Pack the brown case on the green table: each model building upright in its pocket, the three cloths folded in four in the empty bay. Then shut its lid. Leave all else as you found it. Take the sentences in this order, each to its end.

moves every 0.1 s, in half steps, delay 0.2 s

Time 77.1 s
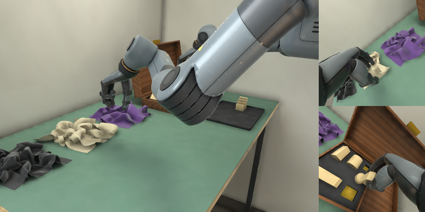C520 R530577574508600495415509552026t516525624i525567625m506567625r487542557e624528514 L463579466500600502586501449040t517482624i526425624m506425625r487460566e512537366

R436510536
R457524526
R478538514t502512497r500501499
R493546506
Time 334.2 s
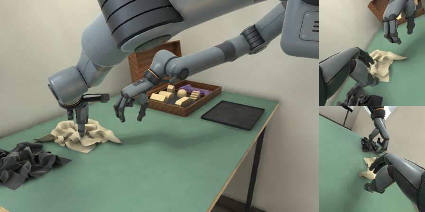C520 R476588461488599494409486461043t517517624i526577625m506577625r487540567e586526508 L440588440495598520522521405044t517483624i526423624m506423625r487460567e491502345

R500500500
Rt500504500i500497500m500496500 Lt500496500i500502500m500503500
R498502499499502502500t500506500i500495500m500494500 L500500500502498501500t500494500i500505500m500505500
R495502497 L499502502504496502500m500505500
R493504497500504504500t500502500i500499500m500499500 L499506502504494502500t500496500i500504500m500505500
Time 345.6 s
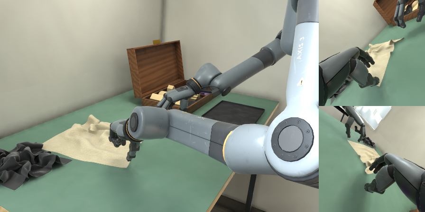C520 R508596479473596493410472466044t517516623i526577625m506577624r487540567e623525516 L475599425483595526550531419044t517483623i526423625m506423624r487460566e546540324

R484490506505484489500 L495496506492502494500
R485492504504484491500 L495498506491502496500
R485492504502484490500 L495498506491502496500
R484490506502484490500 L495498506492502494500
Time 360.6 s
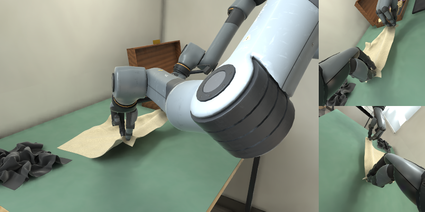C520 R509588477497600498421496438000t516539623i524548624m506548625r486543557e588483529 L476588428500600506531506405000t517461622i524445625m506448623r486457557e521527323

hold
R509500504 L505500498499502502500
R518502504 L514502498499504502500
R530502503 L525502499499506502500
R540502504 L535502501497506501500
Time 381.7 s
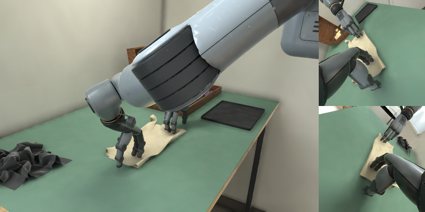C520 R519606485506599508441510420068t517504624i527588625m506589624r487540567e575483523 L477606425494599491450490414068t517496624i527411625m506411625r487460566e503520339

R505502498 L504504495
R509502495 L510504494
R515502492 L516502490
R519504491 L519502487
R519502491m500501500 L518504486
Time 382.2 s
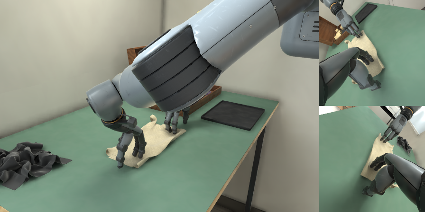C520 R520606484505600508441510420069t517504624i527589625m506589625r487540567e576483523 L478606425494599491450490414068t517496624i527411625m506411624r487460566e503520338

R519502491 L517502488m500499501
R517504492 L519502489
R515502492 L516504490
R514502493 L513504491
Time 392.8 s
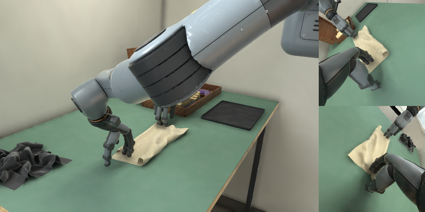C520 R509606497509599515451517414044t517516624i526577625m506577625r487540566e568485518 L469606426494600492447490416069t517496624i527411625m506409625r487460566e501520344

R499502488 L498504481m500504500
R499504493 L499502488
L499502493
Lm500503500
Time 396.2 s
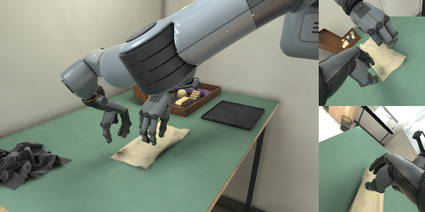C520 R500592432500600500447500415037t517520623i526573624m506573624r487540566e553484503 L466593436500600499437500423036t517479623i526427624m506427624r487460567e497519352

R493512488500496500500 L504514500503504499500
R490520480499492502500 L506522501504506497500
R487524476497490501500 L506526501504508497500
R486526478497490501500 L506526501504506497500
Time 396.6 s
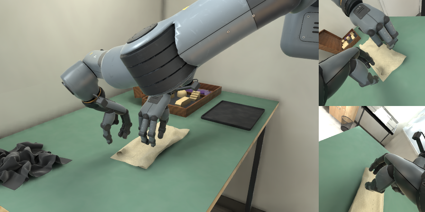C520 R499593430500600500448500415037t517520623i526573624m506573624r487540566e553485501 L467595436501600500435501424036t517479623i526427624m506427624r487460567e497519353

R488528479499490502500 L505526503504504497500
R492530485 L504528502
R495532491500498500500 L503528504
R497530496 L501524503
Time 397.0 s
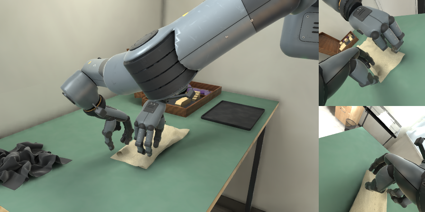C520 R496599425499600499455498411037t517520623i526573624m506573624r487540566e551491496 L468601437503600503432504427036t517479623i526427624m506427624r487460567e498522356

R500524500 L501516503
L500508500e499496506
R502504501
hold
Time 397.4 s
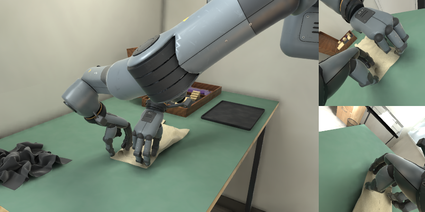C520 R495605424499600499456498410036t517521623i526573624m506573624r487540566e551497493 L468606437503600503432505427036t517479623i526427624m506427624r487460567e499524359

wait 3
Rt501500500
R500502500 L500502500
L500504500
R500504500 L502504501
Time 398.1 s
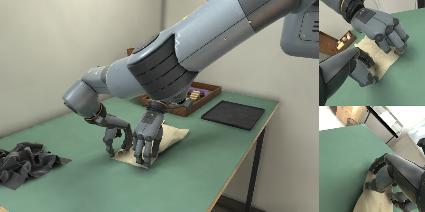C520 R495606424499600499455498411036t517521623i526573624m506573624r487540566e551498493 L468606437503600503432504427036t517479623i526427624m506427624r487460567e499523359

R500504500 L502504501
R500506500 L502506501
R500506500t499500500 L500506500
Lt499500500
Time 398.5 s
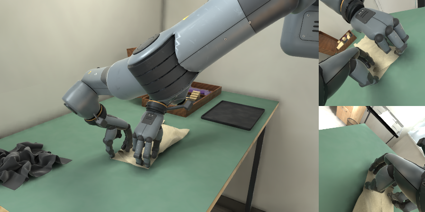C520 R495607424499600499455498411036t517521623i526573624m506573624r487540566e551499493 L468607437503600503432504427036t517479623i526427624m506427624r487460567e499523360

R500506500
hold
Rm500501501
R500504500i500500501 L500504500
Rt499499501
hold
Lt499501501
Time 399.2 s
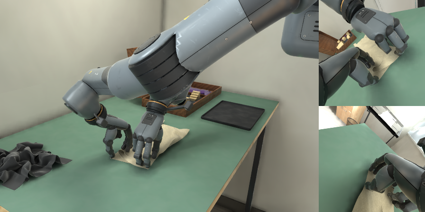C520 R495607424499600499455498411036t517521623i526573625m506573624r487540566e551499492 L468607437503600503432504427036t517479623i526427624m506427624r487460567e499523360

hold
Rt500499500
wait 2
Ri500501499 L500506500500502500500
Rt500499499 L500506500499502502500
Rm500502500
hold
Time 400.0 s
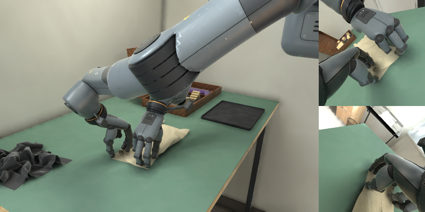C520 R495607424499600499455498411036t517521624i526573625m506573625r487540566e551499493 L468607437503600503432504427036t517479624i526427624m506427624r487460567e499523360

L500504500500500500500t499501499
Ri500501500m500501500
Rt500504500i500499500m500498500r500500499
Rt501508499i500497500m500496499r500500497 L500504500
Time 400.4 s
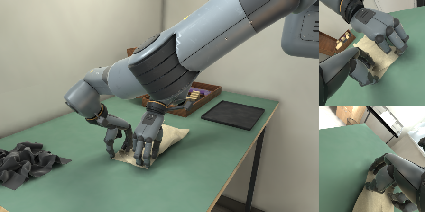C520 R495607424499600499455498411037t517520623i526573624m506573624r487540566e551499493 L468607437501600502431502427036t517479624i526427624m506427624r487460567e499523359

Rt501511499i500496500m500495499 Lm500501500
Ri500496500r500500497 Lt500498500i500501500r500500499
Rt500503500m500498500r500500497 Lt501494500i500503500m500503500r500500497
R501504503 Lt501492499m500503499
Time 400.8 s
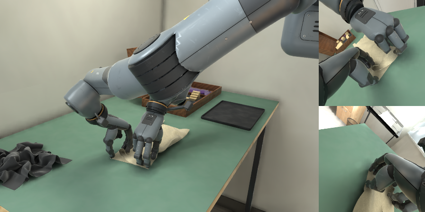C520 R495607424499600499455498411026t518528622i526572624m506569623r487540564e551499493 L468607437501600502431503427037t517480623i526427624m506427624r487460567e499523359

Rt499497501m500499501r500500497 Li500503499m500503499r500500497
Rm500500501r500501499 Li500502500m500502500r500500497
Rt499497501i500498500r500501500 Lt500499500r500500497
Rr500500502 Lt500501501m500500501
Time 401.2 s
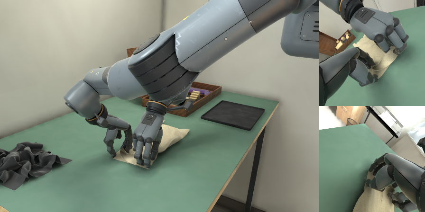C520 R495607424499600498455498411024t517529623i526571624m506568624r487540560e551499493 L468607437501600502431503427027t517474623i526430624m506430623r487460564e499523359

Rr500500502 Lr500499499
Rr500500503 Lr500500501
Rt500499500i500497500m500499500 Lt500499500i500502500m500501500r500500502
Rt501507498i499493499m500495499r500500501 L500504500t500491498i500506499m500505498
R502504505t502517495i499488498m500490497r500500498 Lt501481495i499511498m500510497r500499499
R503506508t502524491i499485496m500487495r500500497 L501506503t502474491i499514496m500513495r500500497
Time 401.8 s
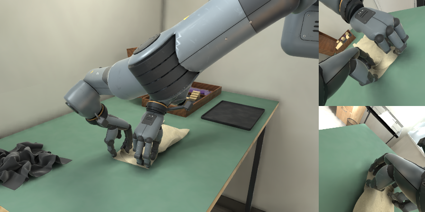C520 R495607424499600498455498411024t517529623i526571625m506568624r487541563e551499493 L468607437501600502431503427026t518473623i526431624m506431624r487459562e499523359

R503504508t502520492i499487496m500490496 L503504504i499512497m500510497r500500497
R503504508t501512495i499490497m500493498r500500497 L503502504t501488495i499509497m500508498r500500497
R504502506t501508498 L503504504r500499497
R504502506t501508497i499494499m500493498r500501497 L503504504t502489496i499510498m500504500
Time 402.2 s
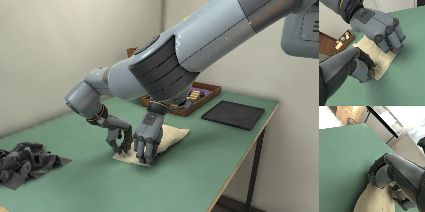C520 R496607425499600498455498411000t519547617i525558622m506557621r487541561e552499493 L469607438502600502431503427000t518455618i525440623m506444620r487459560e500524360

R504504506t501510496i499493498m500492497 L505504504t502488495i499511497m500504499r500499498
R504506506t501510496i499491498m500491497r500501498 Lt502487495i499512497r500499499
R504506506i499491497m500490496r500501499 L503506504t502486494i499512496m500504498
R502506505t501511495i499490497r500501499 Lt502485494m500504499
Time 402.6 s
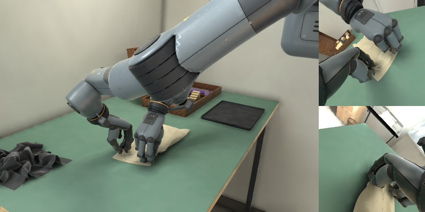C520 R496607426499600498455498411000t519548618i524557622m506557622r487542558e552499494 L469607438502600502431503427000t518455619i525441623m506447620r487458557e500524360

Rt501512494m500489495 L501504503i499513496m500505499
hold
R502506505i499490496 Lt503484493i499514495m500505498
Rt501513494 Li499514495
Lm500505498
Li499515495
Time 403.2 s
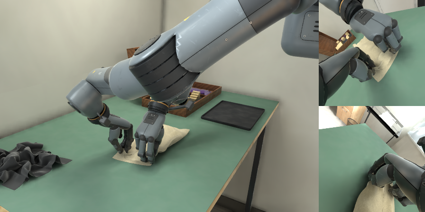C520 R496607426499600498455498411000t519548619i524557623m506556623r486543556e552499495 L470607438502600502432503427000t517455620i525441624m506450621r486457557e500524360

Ri499489496m500489495 Lt503483492
Lt503482492m500505497
Li499515494
Rt501514494m500488495 Lm500506497
Lt503481491i499516494
R502498505m500488494 L501498503
R502488505t501515493i499488496 L503488504
R501478503 L503478504
R502472501 L501472503
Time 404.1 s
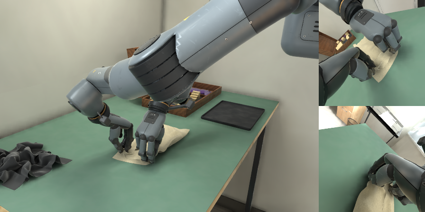C520 R497607427499600499455498410000t519548619i524556624m506556624r486543556e552499495 L470606439502600502431503427000t517455620i525441625m506450621r486457557e500524360

R502472501i499487495m500487494 L502474501
R502476501 L501476503
R501486503 L501486503
Rt502516492m500487493
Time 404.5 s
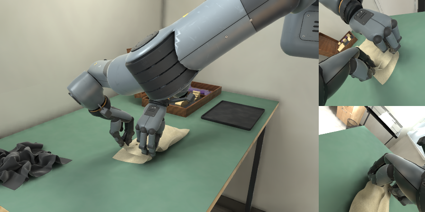C520 R497601427499600499455498411000t519548620i524556624m506556624r486543556e552494497 L470601439502600502431503427000t517455620i525441625m506450621r486457557e499522357

L500500500
hold
hold
hold
hold
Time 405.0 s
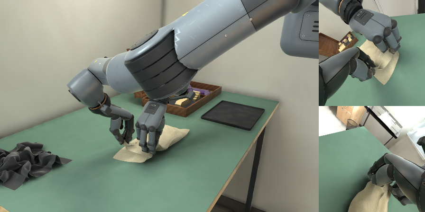C520 R497600428499600499455498410000t519547620i524556624m506555624r486543556e552492498 L470600440502600502431503427000t517455620i525441625m506450621r486457557e498522356

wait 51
R499504497 L501504498500504500500
R500508496 L500508496501506498500
R499512493 L500510496502508496500
R497514492 L502512496504508497500
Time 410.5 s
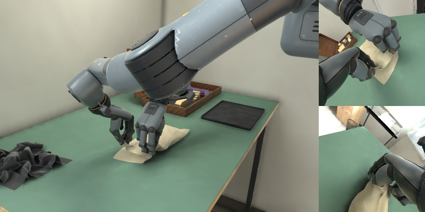C520 R497600427499600499455498410000t519548620i524556624m506555624r486543556e552492497 L470600439502600502430503429000t517455620i525441625m506450621r486457557e499522357

R496514494 L502514496504508497500
R498514495 L501514494502510496500
R499512493 L500510496501508498500
R498510495 L502508496501506498500
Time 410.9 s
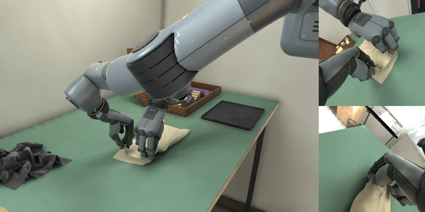C520 R496603426499600499455498410000t519548620i524556624m506555624r486543556e551495495 L471603438505600504426506433000t517455620i525441625m506450621r486457557e499523359

L501506498
hold
hold
hold
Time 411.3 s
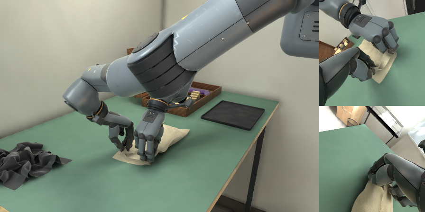C520 R496605425499600499455498411000t519548620i524556624m506555624r486543556e551497494 L471605438506600505424508436000t517455620i525441625m506450621r486457557e499523362

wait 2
Lt502484493i499514495m500504498
Lt501500499i500503498m500492501r500501504
Lt500520503i501488500m500484503r500500506
L502500501t500526503i501485499m500479502r500502509
Lt499527503i502482500m500480502
Lt499515501i501490500m500487501
hold
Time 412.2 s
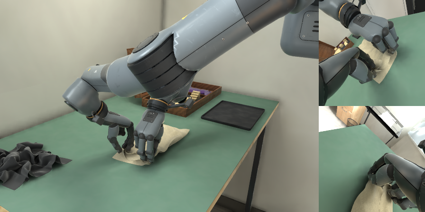C520 R496605425499600499455498411000t519548620i524556624m506555624r486543556e551497494 L471605438506600504424507436018t517469623i525433625m506436624r487458563e499523362

hold
R500500500
hold
hold
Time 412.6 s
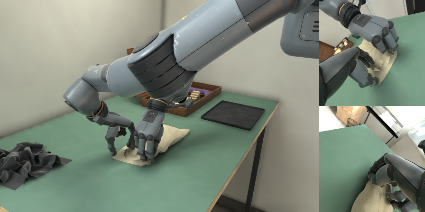C520 R496605425499600499455498411000t519548620i524556624m506555624r486543556e551497494 L471605438506600504424507436045t516484624i526423625m506423625r487460566e499523362

hold
L502502501
L504502500
L504502500
L502502501
hold
L502500501
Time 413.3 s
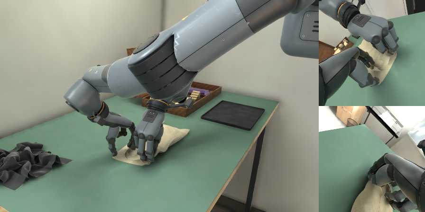C520 R496605425499600499455498411000t519548620i524556624m506555624r486543556e551497494 L472605438506600504424507436045t516484624i526423625m506423625r487460566e499523362

L502500501
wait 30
L502504501
L504506502
L504506502
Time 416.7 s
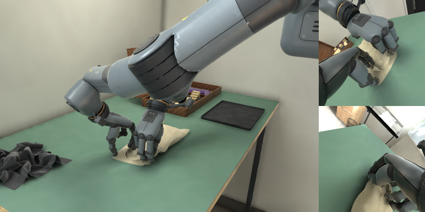C520 R496605425499600499455498411000t519548620i524556624m506555624r486543556e551497494 L472606438506600504424507436045t516484624i526423625m506423625r487460566e499524362

L502506501
hold
Lt500499500
hold
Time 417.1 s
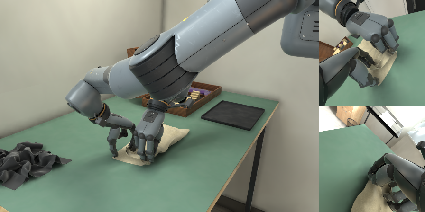C520 R496605425499600499455498411000t519548620i524556624m506555624r486543556e551497494 L472606438506600504424507436045t517484624i526423625m506423625r487460566e500524362

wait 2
Lt501499499
hold
Lt501498499
L502502501
Lt500498500
hold
Lt500498501
Li500502500m500502500
L504502502t500493501i499507500m500505500
L505504503t500489500m500505500
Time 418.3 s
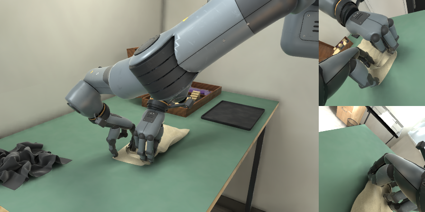C520 R496605425499600499455498411000t519548620i524556624m506555624r486543556e551497494 L472607438505600504424507436045t517484623i526423625m506423625r487460566e500524362

L506504505t500494500m500505500
L508502506t500494499i500505500m500505500
L510502507i500501500m500501500
L508502506t501485497i500506499m500505498r500500499
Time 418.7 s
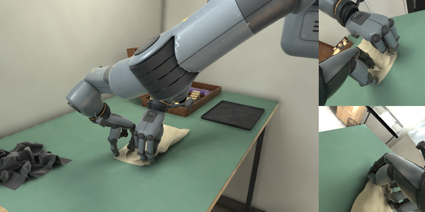C520 R496605425499600499455498411000t519548620i524556624m506555624r486543556e551497494 L472606439505600504424507436035t516480624i526429625m506428625r487460566e500524362

L509502504t502475493i499511497m500510496r500500497
L507502503t503475492i499512497m500511496
Lt502486496m500508498r500500497
Lt500499501i500503500m500502501r500500497
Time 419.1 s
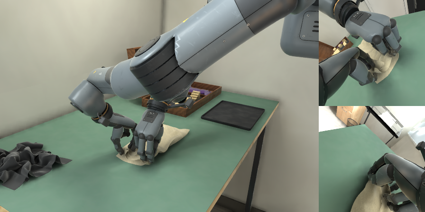C520 R496605425499600499455498411000t519548620i524556624m506555624r486543556e551497494 L474607440506600504424507436014t517466621i525436624m506435623r487460565e500525362

Lt499505503i500501501m500499502
Lt499506503r500500497
Lt499506502m500499501
Lt499511503i500495501m500496502r500500505
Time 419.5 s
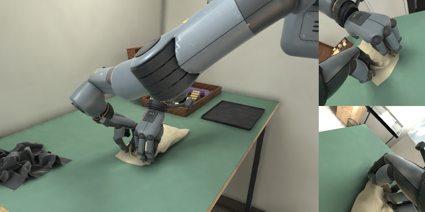C520 R496605425499600499455498411000t519548620i524556624m506555624r486543556e551497494 L474607440506600504424507436000t518458620i525441623m506441622r487460561e500525363

Lt499512502i501492501m500493502
Lm500492502r500500506
Lm500493501
Lt500504500
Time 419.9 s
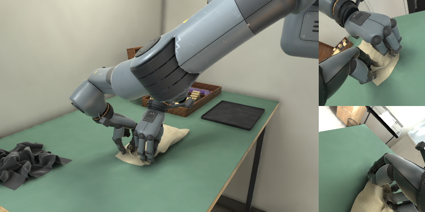C520 R496605425499600499455498411000t519547620i524556624m506555624r486543556e551497494 L474607440506600504424507436015t517468623i525437624m506437624r487460564e500525363

Lt501503501m500497500
Lt501503501m500500499
Lm500502500
Lt500503501
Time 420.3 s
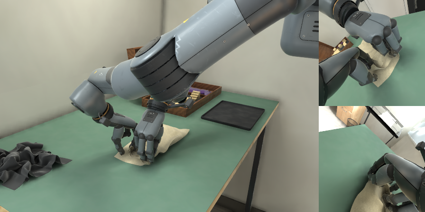C520 R496605425499600499455498411000t519547620i524556624m506555624r486543556e551497494 L474607440506600504424507436024t517473623i525433625m506431625r487460567e500525363

Lm500502500
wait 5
L500502500499500502500t500503500
hold
Lt500504500
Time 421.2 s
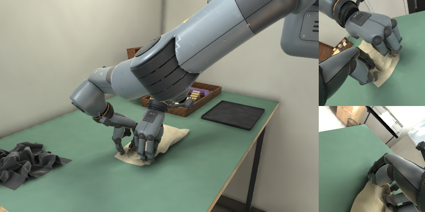C520 R496605425499600499455498411000t519547620i524556624m506555624r486543556e551497494 L474607440506600504424507436024t517473624i525433625m506433624r487460567e500525363

L498500499
L500500500
hold
Lt500501500
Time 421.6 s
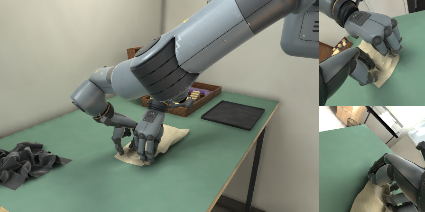C520 R496605425499600499455498411000t519547620i524556624m506555624r486543556e551497494 L474607440505600504424506436026t517475623i525433625m506433624r487460567e500525362

L500500500499500502500
L502500501496498503500t500500501
L502498501496498503500t500499500
R499500497 L502498501498498504500t500498500
L502498501497498505500
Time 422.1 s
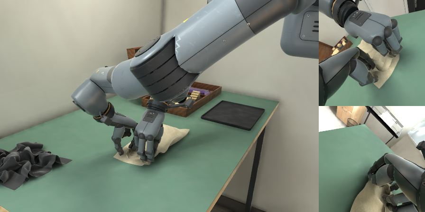C520 R496605425499600499455498411000t519547620i524556624m506555624r486543556e551497494 L474607440504600503424505435027t517476624i525433625m506433624r487460567e500525362

L502498501496498505500
L502496501496498505500t500499500
R501500498 L500498500495498506500
R499500497 L502498501496498505500
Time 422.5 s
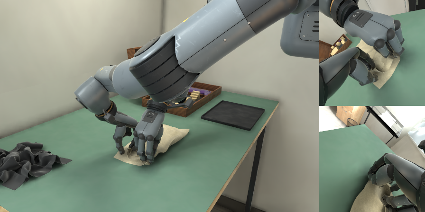C520 R496605424499600499455498410000t519548620i524556624m506555624r486543556e551497494 L475606440501600500425501434025t517474624i525433625m506433624r487460567e500524361

L502498501496498505500
L502496501496498505500
L502498501496496505500
R499498497 L502498501495496506500
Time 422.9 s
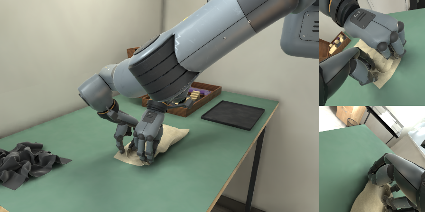C520 R496605424499600499455498410000t519548620i524556624m506555624r486543556e551497493 L475606440497600497426496433024t517474624i525433625m506433624r487460567e500524360

L503498499495498506500
L499498497496498505500
L497498496498498504500
R501500498 L492498494
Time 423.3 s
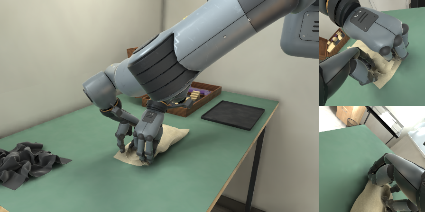C520 R495605424499600499455498410000t519547620i524556624m506555624r486543556e551497493 L475605440493600493428490432024t517474624i525433625m506433624r487460567e499523359

R499500497 L487500490499500502500
L485500489
L484500486
R501500498 L484500486
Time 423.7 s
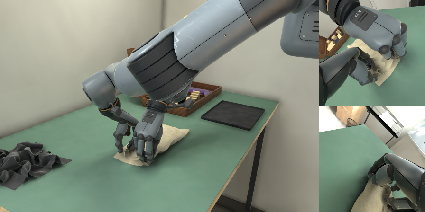C520 R495605423499600499455498411000t519548620i524556624m506555624r486543556e551497493 L473605439491599492428488431024t517474624i525433625m506433624r487460567e499523358

L485500489
L487500490
L489500490
R498500499 L490500493
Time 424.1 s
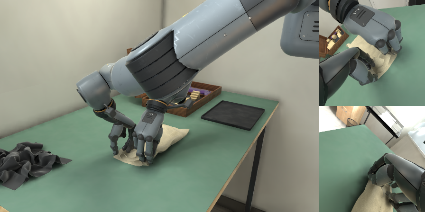C520 R495605423499600499455498411000t519548620i524556624m506555624r486543556e551497493 L470605436491599492428488431024t517474624i525433625m506433624r487460567e499522357

L494500495
R501500498 L497500496
hold
L500500500
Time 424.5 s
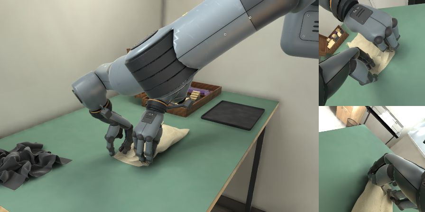C520 R495605423499600499455498411000t519548620i524556624m506555624r486543556e550497492 L468605435491599492428488431024t517474624i525433625m506433624r487460567e499522357

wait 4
L500500500
hold
Rt501514493i499489495m500489494 L500498500t500504500i500496500m500496500
Rt500501499i500498498m500498497r500499503 L500494500t500507500i501493500m500493500
R500498500t498482503i501511500m500512500r500497507 L498492499
Rt498473504i501513500m500517500r500499506 L498488499
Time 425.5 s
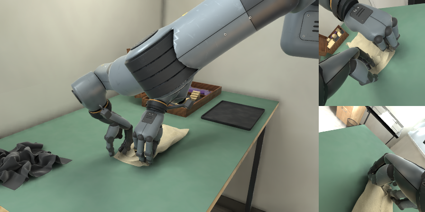C520 R495605423499600499455498411000t519547620i524556624m506555624r486543556e550497492 L468605434491599492428488431026t517474624i525432625m506432624r487460567e499522357

Rt498472504i501515501m500518501r500499506 L501486498
R500498500t499485502m500510501r500500505 L501486498
Rt500494500 L501488498
Rt500499500i500502500 L498488499
